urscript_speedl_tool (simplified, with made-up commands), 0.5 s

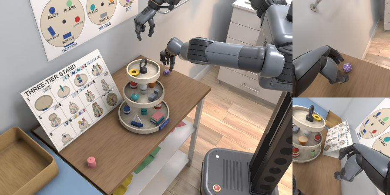R -10 666 1175, 0 100 0, -88 0 -47, 27, tips 17 16 123, 26 76 125, 6 44 74, -13 40 66. L 127 897 1242, 1 100 -1, 32 -1 -95, 47, tips 17 -15 124, 26 -78 125, 6 -79 125, -13 -40 67. Base. Camera 970, 0 68 74, 100 0 0

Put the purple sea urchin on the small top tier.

right: speedl(in_tool([0.000, 0.000, 0.000, 0.00, 0.00, 0.00]), a=5)
right: rq_move(182)
right: set_thumb([0.000, 0.000, 0.000])
right: set_index([0.000, 0.000, 0.000])
right: set_middle([0.000, 0.000, 0.000])
right: set_ring([0.000, 0.000, 0.000])
left: speedl(in_tool([0.008, -0.036, 0.027, 0.00, 0.00, 0.02]), a=5)
left: rq_move(129)
left: set_thumb([0.000, 0.000, 0.000])
left: set_index([0.000, 0.000, 0.000])
left: set_middle([0.000, 0.000, 0.000])
left: set_ring([0.000, 0.000, 0.000])
set_base([0.000, 0.000, 0.000])
